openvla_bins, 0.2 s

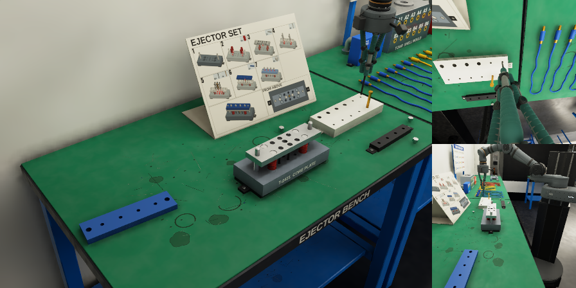R 482 -237 1413, 0 83 56, 19 -55 81, 11. Base. Camera 722, 0 -83 -56

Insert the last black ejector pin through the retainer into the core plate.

118 119 107 128 128 128 0 128 128 128
